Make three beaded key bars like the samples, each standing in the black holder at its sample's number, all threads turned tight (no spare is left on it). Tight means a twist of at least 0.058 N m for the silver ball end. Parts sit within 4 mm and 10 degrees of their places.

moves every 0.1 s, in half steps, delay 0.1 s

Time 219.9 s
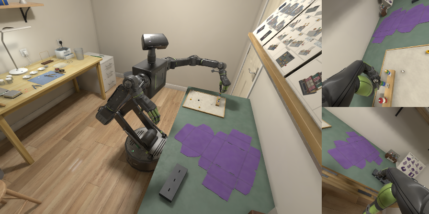C537 R489643420500600500590500456096t515488623i521606624m504606625r487607622l472604602e422655431 L644672556500600500465500594002t515461624i524443625m506445625r490458556l478458551e583634630

L500492502
Lt502489496i498509497m500505497
Lt501490497i498509497
Lt500491497m500504498
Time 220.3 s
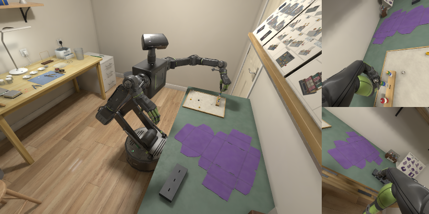C537 R489643420500600500590500456096t515488623i521606624m504606625r487607622l472604602e422655431 L644671557499600500465500594002t516461624i524442626m506445625r490458556l478458551e583633630

hold
Lm500503498 B500499496
Lt500491497i498508497 B501496486
Lt500492497 B503491470
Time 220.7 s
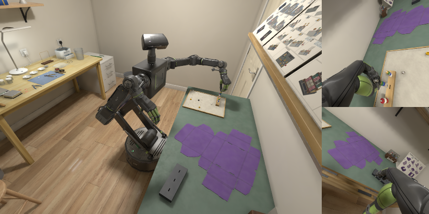C537 R488643420500600500590500456096t515488623i521606624m504606625r487607622l472604602e420655431 L644671555499600500466500594003t516462624i524442626m506445625r490458556l478458551e585633628

B504486455
Lt500490497 B505483442
Lt500488496i498510496m500504498 B506481435
Lt500487496i498511496m500505498 B506479429
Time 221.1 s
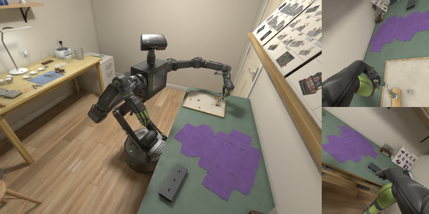C537 R468643414500600500582500443096t515488623i521606624m504606625r487607622l472604602e401655435 L643671525499600500480500598003t515462624i523442625m506445625r490458556l478458551e595633603

Li498510497 B506479429
L498496502t501488496 B505480432
Lt501490497i498509497m500505498 B505482439
Lt501492497i498508497m500503498 B504485449
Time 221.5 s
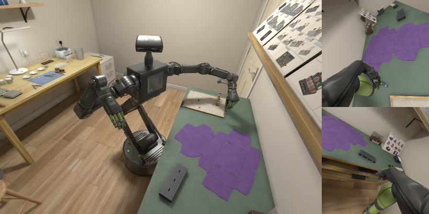C537 R436643410501600500567500426096t515488623i521606624m504606625r487607622l472604602e378655445 L631671479499600500503500600003t515461624i524443626m506445625r490458556l478458551e601633570

Lt500494498i499507497 B503489463
Lt500495499i499506498m501502499 B502493478
Lt500494498 B501497490
Lt501493498i498506498 B503498488
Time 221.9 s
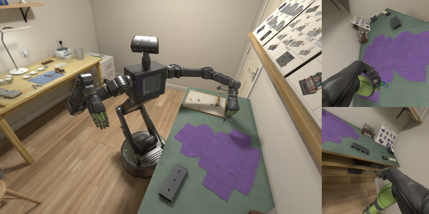C537 R424643411501600500561500421096t515488623i521606624m504606625r487607622l472604602e370655450 L624671464500600500510500599004t514463624i524443625m506444625r490458556l478458551e602633557

Lt501494498m500502499 B506495474
Lt501495498i498505498l500500501 B509491458
Lr500500501 B511487445
Li499505498 B513485435
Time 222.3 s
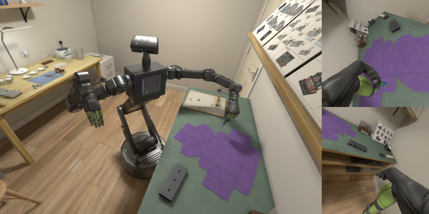C537 R411642413500600500552500415096t515488623i521606624m504606625r487607622l472604602e361655457 L616671443499600500521500598005t514463624i523443625m506444626r490458556l478458551e604633538

Lt501491498i499506498m500504498 B514484430
Lt502487496i499508497m499506497 B514484429
Lr500499499 B513485431
Lt502489496l501500499 B512486437
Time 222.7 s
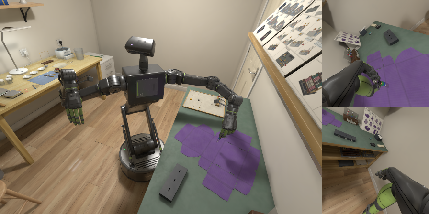C537 R386643419501600500533500406096t515488623i521606624m504606625r487607622l472604602e346655473 L592671406499600501541500591003t514462624i524444625m506444625r490457557l478458552e601633502

Lt502490497m500505498 B511488446
Lt502491497i498507497 B508491459
B505495474
Li498506498m500504498 B502498488
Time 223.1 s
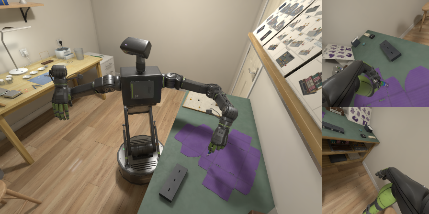C537 R372643425501600500522500402096t515488623i521606624m504606625r487607622l472604602e339655485 L575671387500600501552499585003t515462624i524444625m506445625r490457556l479458551e595633480

Lt501491497m500503498 B503499489
Li498507498 B507498478
B511496461
L497500495500500500500 B515494447
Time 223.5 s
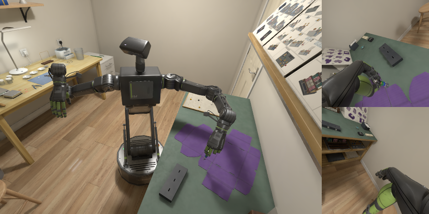C537 R366642431500600499515499401096t515488623i521606624m504606625r487607622l472604602e337655490 L566671378499600500558500581004t515462624i524443625m506444625r490457556l479458551e592633469

B518492436
B520492430
B520492429
B519492431
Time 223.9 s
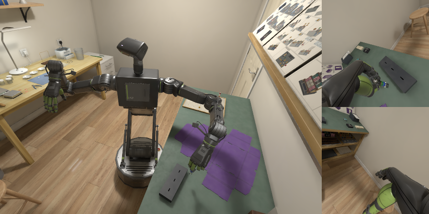C537 R352643441500600500497500400096t515488623i521606624m504606625r487607622l472604602e334655508 L539671355499600500571500570004t515462624i524443625m506444625r490457556l479458551e580633436

B517492436
B515494445
B512495458
B507497473
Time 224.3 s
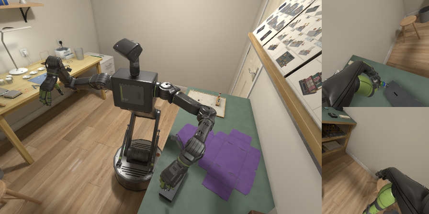C537 R338643456500600500478500402096t515488623i521606624m504606625r487607622l472604602e334655523 L506671335500600501584500555004t515462624i524443625m506444625r490457556l479458551e564633412

hold
hold
hold
hold
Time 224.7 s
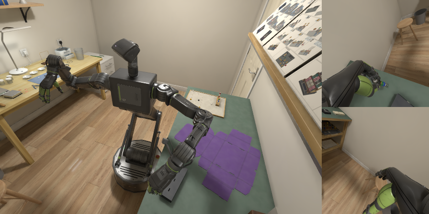C537 R338643459500600499476499403096t515488623i521606624m504606625r487607622l472604602e334655525 L503671335500600500584500554004t515462624i524443625m506444625r490457556l479458551e562633409

hold
Lt502492498
hold
hold
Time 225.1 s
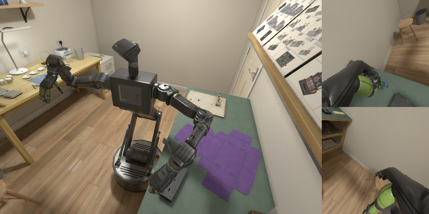C537 R337643458500600500476500403096t515488623i521606624m504606625r487607622l472604602e334655525 L503671334500600500584500554004t515463624i524444625m506444625r490457556l479458551e562633409

hold
Lt501493498i499506498
R502490500e500492500 L502490500m500503499e500492500
R502474500e500476500 L502474500t501494498e500476500
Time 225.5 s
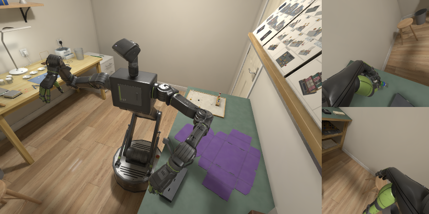C537 R337641458500600500476500403096t515488623i521606624m504606625r487607622l472604602e334654525 L503670334500600500584500554004t515463624i524444625m506444625r490457556l479458551e562633409

R500458502e500460500 L500458500m500502499e500460500
R500448502e498452498 L500448502t501495498i499505498l500500501e500452500
R502442502e495446495 L500440502r499501501e498450500
R502448500e497450497 L502446500t501493498e500456500
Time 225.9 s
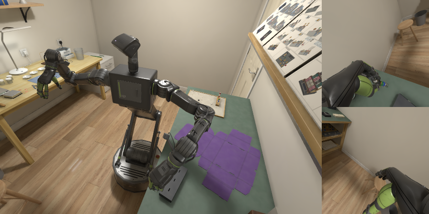C537 R337630458500600499476500403096t515488623i521606624m504606625r487607622l472604602e333644525 L503658334500600500584500554004t515463624i524444625m506444625r490457557l478458552e562623409

R502458502e500458500 L502456500t501491498i498506498m500503498e500460500
R502462502e502462502 L502462502t501489497i498507498m500504498r500499499e500462500
R502462502e502464502 L500462502t502488496i498508497m500505497l500500499e500462500
R502464502e502464502 L502464502t502490497i498507497m500505498e500462500
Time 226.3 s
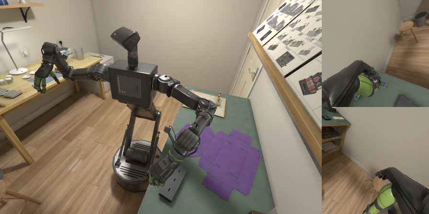C537 R337622458500600500476500403096t515488623i521606624m504606625r487607622l472604602e333636525 L503650334500600500584500554003t515462624i524444625m506444625r490457556l478458551e562615409

R500474502e505474503 L502474502t502492497m500504498e502466500
L502488502t501493498i498506498
Lt501492498
Lt501490497i499507497
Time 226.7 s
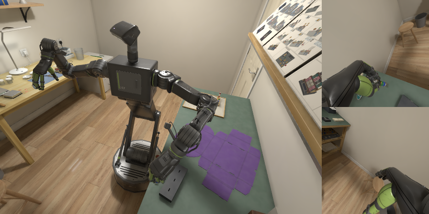C537 R337620458500600500476500403096t515488623i521606624m504606625r487607622l472604602e334633525 L503649334500600500584500554004t515463624i523443625m506444625r490457556l478458551e562610409

hold
Lt501492497
Li498506498
Lt502491497i498507498
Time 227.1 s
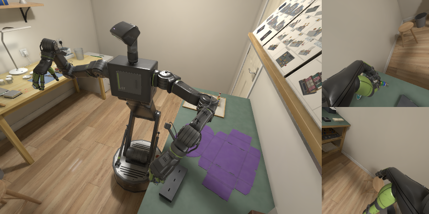C537 R337620458500600500476500403096t515488623i521606624m504606625r487607622l472604602e334632525 L503648334500600500584500554004t515463624i524444625m506444625r490457556l478458551e562611409

L505494505500494500500t502488497m500505498
L510492510500486500500t502487496i498509497
L520502519498474500500t502488496
L527518524498464500500t501491497i498508497m500504498
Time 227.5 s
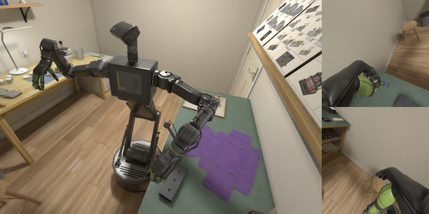C537 R337620458500600500476500403096t515488623i521606624m504606625r487607622l472604602e334632525 L506649337500600500576500565003t515462624i524443625m506444625r490457556l478458551e565610412

L533530528500458500500t501493498i498507497m500503498
L533534528500456500500t501494498i498506498
R502498500 L533534528500454500500t501494498i499505498
L531532527500454502500m500502499
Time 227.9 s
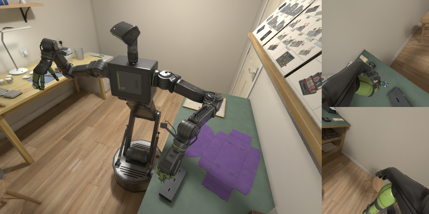C537 R337620458500600500476500403096t515488623i521606624m504606625r487607622l472604602e334632525 L513657342500600500551500586004t515463624i524444625m506444625r490457556l478458551e573611421

L531532527500456502500t501492498i499506498m500503499
L533532528500456500500t501491497i498507497m500504498
L533534528505454497500t501490497
L531534525511454496500t501491497i498507498
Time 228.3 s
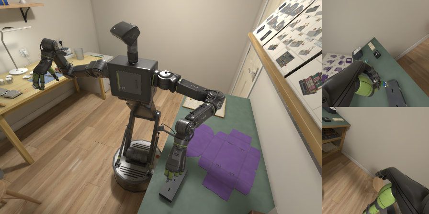C537 R337620458500600500476500403096t515488623i521606624m504606625r487607622l472604602e334632525 L519664348501600502520498598004t515463624i523444625m506444625r490457556l478458551e577612427

L532534523520454494500t502490497
L530534523527452490500
L527536518532454487500e475496464
L523536515532460485500t501492497e468500458
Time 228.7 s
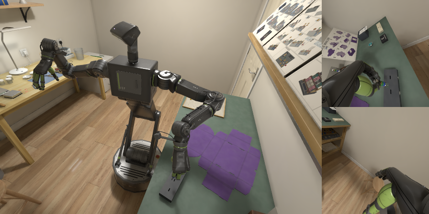C537 R337620458500600500476500403096t515488623i521606624m504606625r487607622l472604602e334632525 L526672353504597523486478597004t515463624i523443626m506444625r490457556l478458551e575613423

L516532510528472486500t501493498i499507498m500503499e473502465
L509528506521488490500e479506475
L503514503511498496500
Lt501494498i499505497
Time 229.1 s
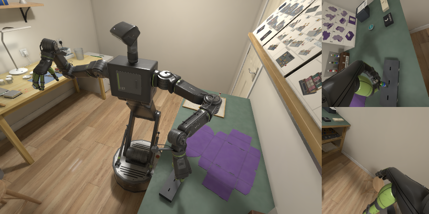C537 R337620458500600500476500403096t515488623i521606624m504606625r487607622l472604602e334632525 L527677355507593535476467591004t515463624i524444626m506444625r490457556l478458551e570614417

Lt501495499i499504498m500502499
Lr500500501l501500501
Lt501493498
Li499505498
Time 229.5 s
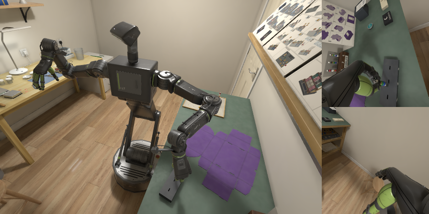C537 R337620458500600500476500403096t515488623i521606624m504606625r487607622l472604602e334632525 L527677355508593535476467591004t515463625i524444625m506444625r490457557l478458552e570614417

Lr500500499
Lt501494498m500503498
Lt501493498
Ll500500499
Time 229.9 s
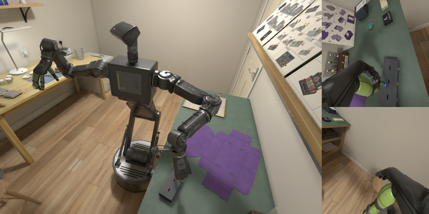C537 R337620458500600500476500403096t515488623i521606624m504606625r487607622l472604602e334632525 L527677355508593535476467591004t515463624i524444625m506444625r490457556l478458552e570614417

L500500502502500498500t501490497i498506498m500504498
L495504505511504496500i498507498
L490508508516508493500
L493508505511506496500
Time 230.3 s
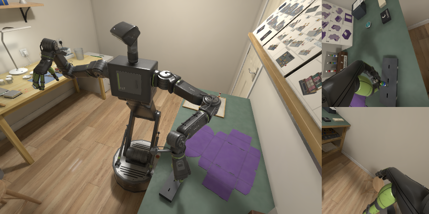C537 R337620458500600500476500403096t515488623i521606624m504606625r487607622l472604602e334632525 L526678356511590541478462590004t515463624i524444625m506444625r490457556l478458551e568614415

L498510502
L500510502t501492498i498506498
L500508500t501493498m500503499
L502506492
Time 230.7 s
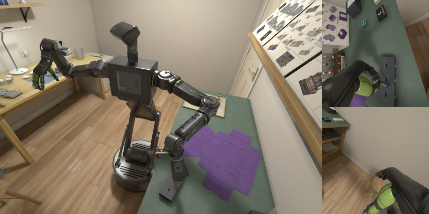C537 R337620458500600500476500403096t515488623i521606624m504606625r487607622l472604602e334632525 L526681356512590543479460589004t515463624i524443625m506444625r490457556l478458551e567615414

L503506488t501494498i499505498
L502502492t501495498m500502498
Lm500502499r500500501l501500501
Lt502494498
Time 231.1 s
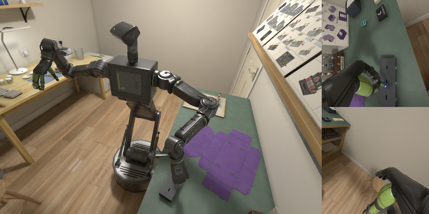C537 R337620458500600500476500403096t515488623i521606624m504606625r487607622l472604602e334632525 L526682354512590543479460589004t515463624i524444625m506444625r490457556l478458551e566616413

Lt502490497i498506498m500505498
Lt503487496i498508497m500506497
Lr500500499
Lt502488496l500500499
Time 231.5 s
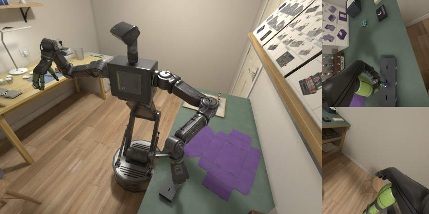C537 R337620458500600500476500403096t515488623i521606624m504606625r487607622l472604602e334632525 L526682354512590543479460589004t515462624i523443625m506444625r490457557l479458552e566616413

hold
L502498500
L505500497500504500500t501490497
L506500493500504502500
L506500491
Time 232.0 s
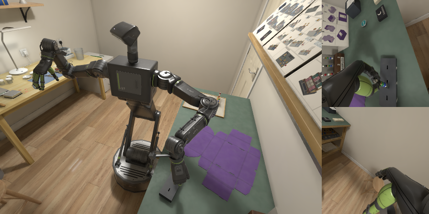C537 R337620458500600500476500403096t515488623i521606624m504606625r487607622l472604602e334632525 L527682353512590543480460590004t515463624i524443625m507444625r490457556l478458551e566616413

L507498489t502490497i499507497m500505497
L506498491498502498500
L501498494495504495500
L491498502490506490500
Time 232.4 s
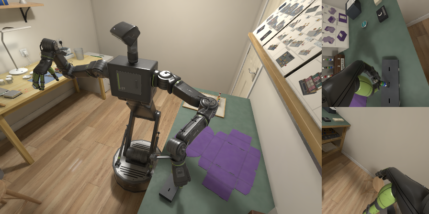C537 R337620458500600500476500403096t515488623i521606624m504606625r487607622l472604602e334632525 L528682351515590540481463591004t515463624i524444625m507444625r490457556l478458551e565616412

L482498506485508484500t502488496i498508497
L480496508483508484500
L482496508480506489500
L490494510478504497500m499506497
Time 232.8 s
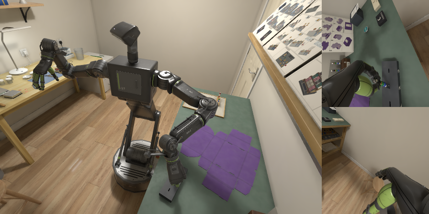C537 R337620458500600500476500403096t515488623i521606624m504606625r487607622l472604602e334632525 L524682352525592529483475595003t515462624i524444625m507444625r490457556l478458551e565616412

L499494512480502506500t502488496
L505494515481500510500
L507496516483500511500t502488496
L507498514488500508500i497509497
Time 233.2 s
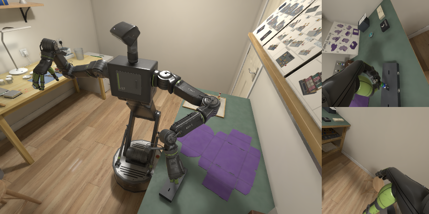C537 R337620458500600500476500403096t515488623i521606624m504606625r487607622l472604602e334632525 L524681354520597515484488598003t515462624i524444625m506444625r490457556l478458551e570616418

L506500511490500506500
L506502511490500506500
L506502511490500506500
hold
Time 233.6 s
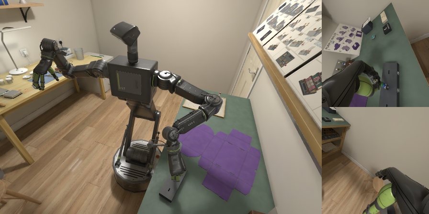C537 R337620458500600500476500403096t515488623i521606624m504606625r487607622l472604602e334632525 L525682356516598508485495599003t515462624i523443625m506444625r490457556l478458551e574616423

hold
hold
hold
hold
L506502511490500506500
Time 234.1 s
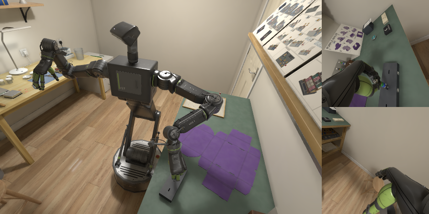C537 R337620458500600500476500403096t515488623i521606624m504606625r487607622l472604602e334632525 L525682356516598508485495599003t515462624i523443625m506444625r490457556l478458551e574616423

L510506521484500509500t502489497i499508497
L511510523488500508500
L509512514497500505500
L507508504499500514500t501489496m500505498
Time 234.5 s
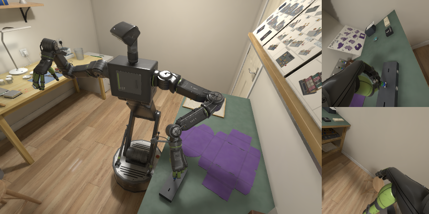C537 R337620459500600500476500403096t515488623i521606624m504606625r487607622l472604602e334632525 L527684359509600500485501599004t515463624i524444625m506444625r490457556l478458551e578616429

L507506497500500520500t501491497i498507498
L505502497500500516500i498506498m500504499
Lt501493498m500503499
Lt501493498i499505498
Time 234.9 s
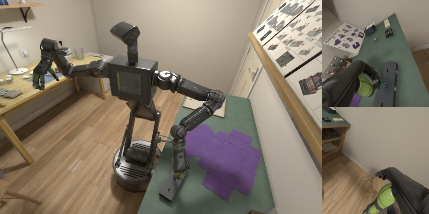C537 R338620459500600500476500403096t515488623i521606624m504606625r487607622l472604602e334632525 L527685359500600500485500599004t515463624i524444625m506444626r490457556l478458551e580616432

Lt501494498
Lt501496499i499503499m500502499
Lt500498500i499501500m500501500
Lt500501500i500499500m500499500
Lt500503500i500497500m500496500
Lt500505500i500495500m500494500
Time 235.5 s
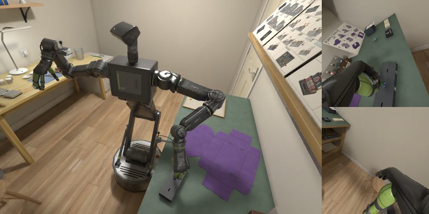C537 R337620459500600500476500403096t515488623i521606624m504606625r487607622l472604602e334632525 L527685359500600500485500599008t515465625i524442625m506442626r490457556l478458551e580616432

L502500500t500506500i500494500m500493500r500501502l500502504
Lt500503500i500496500m500496500r500502506l500501503
Lm500499500r500501504l501502506
L500498500500492500500
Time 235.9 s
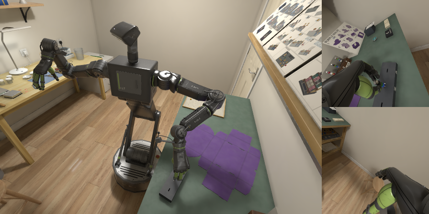C537 R337620458500600500476500403096t515488623i521606624m504606625r487607622l472604602e334632525 L527685359500600500485500599018t515470625i524437625m506436626r490459561l478460555e580616432

L500496500500456500500r500500502l500500503
L500496500500416500500l500500502e464512443
L500494500498394500500r500500502
L500490500498390500500r500500502
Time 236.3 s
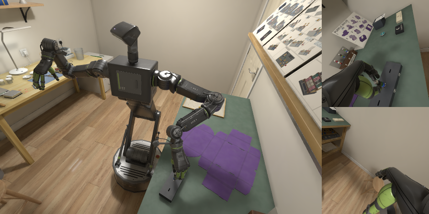C537 R338620459500600499476500403096t515488623i521606624m504606625r487607622l472604602e334632525 L527684359499600500446499584018t515470625i524437625m506437626r490459563l478461558e574618422

L502490502500390500500r500500502l501500501e434522430
L502490502500396500500r500500502e436516439
L500492500500434498500
L500496502500476498500r500501501
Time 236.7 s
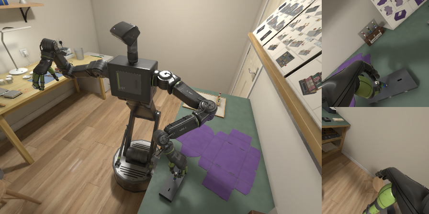C537 R337620458500600500476500403096t515488623i521606624m504606625r487607622l472604602e334632525 L527683359500600500403500525018t515470625i524437625m506437626r490459565l479461559e562622411

Lr500501501
hold
hold
L502500500
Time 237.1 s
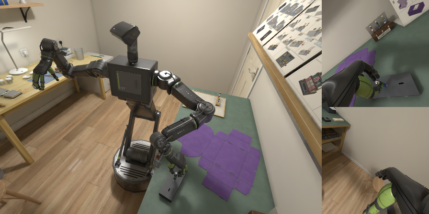C537 R337620458500600500476500403096t515488623i521606624m504606625r487607622l472604602e334632525 L527682359500600500402500521018t515470625i524437625m506437626r490460566l479461559e562622410

Lt500495499i500502499m500502499
Lt502482494i499509497m500508496r500500498l500500498
Lt500496500i500504500m500505500r499500500l499500500
Lt500503501i500498501m500500501r500500501l500500501
